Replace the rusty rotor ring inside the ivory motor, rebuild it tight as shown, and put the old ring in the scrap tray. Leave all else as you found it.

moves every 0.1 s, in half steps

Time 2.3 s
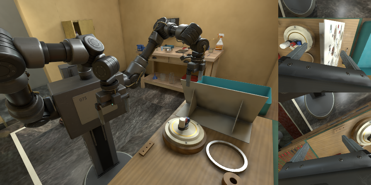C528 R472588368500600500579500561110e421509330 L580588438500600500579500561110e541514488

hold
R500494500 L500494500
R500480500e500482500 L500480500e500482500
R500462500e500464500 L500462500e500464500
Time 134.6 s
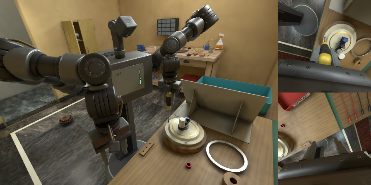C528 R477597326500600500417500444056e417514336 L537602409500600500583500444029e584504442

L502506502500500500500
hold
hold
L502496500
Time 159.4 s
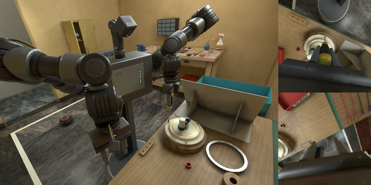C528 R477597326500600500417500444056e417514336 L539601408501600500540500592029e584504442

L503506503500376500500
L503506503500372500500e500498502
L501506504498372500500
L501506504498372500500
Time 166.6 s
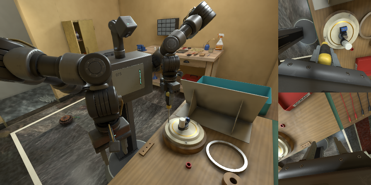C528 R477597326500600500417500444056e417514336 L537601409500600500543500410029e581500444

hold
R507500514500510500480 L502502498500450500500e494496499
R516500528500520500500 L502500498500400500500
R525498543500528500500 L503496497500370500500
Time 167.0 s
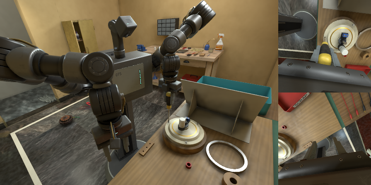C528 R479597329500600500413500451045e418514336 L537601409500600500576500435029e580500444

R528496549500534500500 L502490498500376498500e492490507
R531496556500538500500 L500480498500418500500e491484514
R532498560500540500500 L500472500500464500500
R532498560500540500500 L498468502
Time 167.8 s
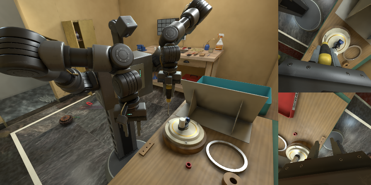C528 R491596350500600500400500500036e431512338 L536589409500600500594500466029e578494451

R512498527500518500500e516490510 L462462494500536498500
R507500514 L455476492500534500500
R503500505 L457482490500530500500
L467488493500522500500
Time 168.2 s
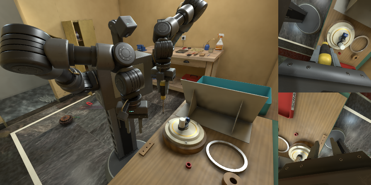C528 R492596353499600500400499505036e434510340 L528584407501600500584499446029e572491451

L476492497500516500500
L486496499500510502500
R500500500500502500500
hold
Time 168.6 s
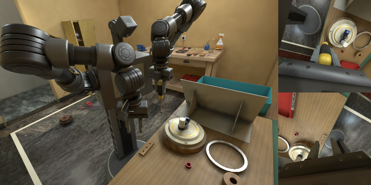C528 R492596353500600500400500506036e434510340 L526583407500600500581500441029e570490450

hold
hold
B500500502
B500500511
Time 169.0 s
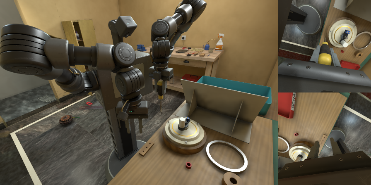C528 R493596353500600500400500506036e434510340 L526583407500600500581500442029e570490450

B500500525
B500500538
R505498503500498500500 B500500549
B500500559
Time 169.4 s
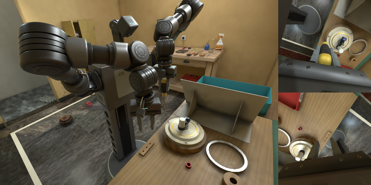C528 R507596357500600500400500493036e447510337 L532583415500600500588500452029e571490460

B500500568
B500500572
B500500576
R502500502 L500500502 B500500578
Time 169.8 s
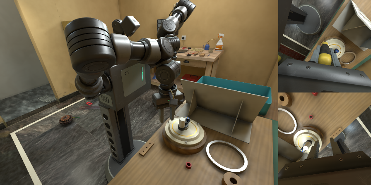C528 R529596369500600500404500471036e474510336 L542583431500600500596500472029e570490483

B500500576
B500500573
R498500500 B500500568
B500500559
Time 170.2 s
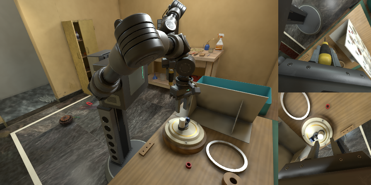C528 R548596385500600500413500452036e502510341 L547583448500600500600500493029e564490505

B500500549
R498500498 B500500537
B500500526
B500500513
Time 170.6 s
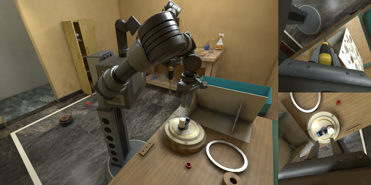C528 R556596394500600500418500443036e517510347 L549583457500600500600500503029e558490517

R497500495 L499498496
hold
hold
hold
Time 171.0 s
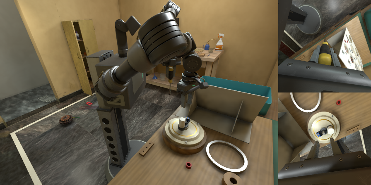C528 R556596393500600500418500443036e517510346 L549583456500600500600500504029e558490517

hold
R502520502500540500500 L518502529500492500500
R500542502500578500500 L537504555500484500500
R502558502500602500500 L554508580500476500500
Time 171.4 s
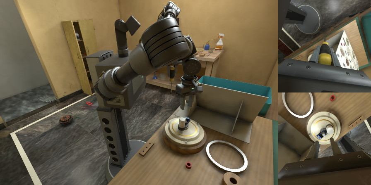C528 R556601393500600500404500473036e519513346 L553584463500600500599500510029e559491522

R503558505500604500500e526536494 L561510594500472500500e513518591
R503556505500606500500 L562510598500470500500e507520596
R500554502498604498500 L560508597500470500500e503524595
R498556502498592498500 L561508595502470500500e500528590
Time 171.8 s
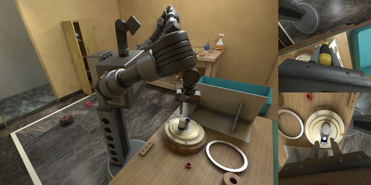C528 R556612394500600499409500542036e525521345 L565586481499600499595501530029e562496541

R500554500500572498500 L562508592502472498500e496528583
R502550502502542500500 L554506578502476498500e495524567
R502544502 L540504560500482498500e495518548
R500528502500502500500 L521500533
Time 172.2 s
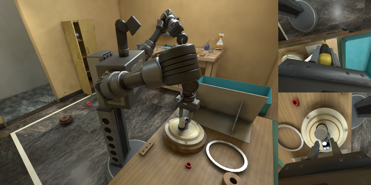C528 R556622394500600500423500563036e529528344 L575587496500600499590501544029e561501555

R498512498500500500464 L508498512500496500500
R498500498 L500498500502498500500
hold
hold
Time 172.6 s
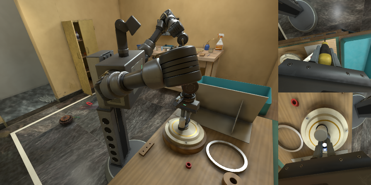C528 R556622394500600500423500564014e530529344 L575587496500600500589500545029e561501556

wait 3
R500500500
hold
hold
R500490500
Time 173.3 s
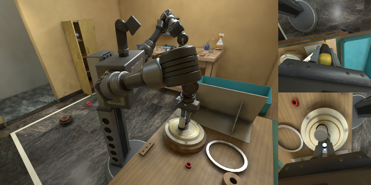C528 R556622394500600500423500563014e530529344 L575587496500600500589500545029e561501556

R500478500
R500468500
R500462502
hold
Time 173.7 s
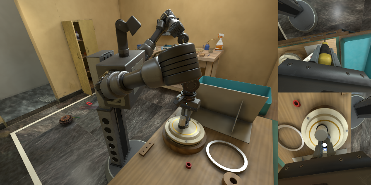C528 R556619394499600500423499563014e528527344 L576587496499600500589500545029e561501556

R499470504
hold
hold
hold
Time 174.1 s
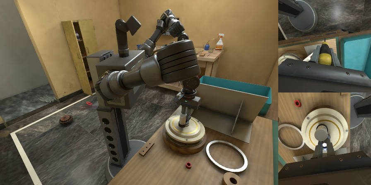C528 R557617394500600500423500563014e528525344 L576587496499600500589500545029e561501556

hold
R496488501
R495488503
hold
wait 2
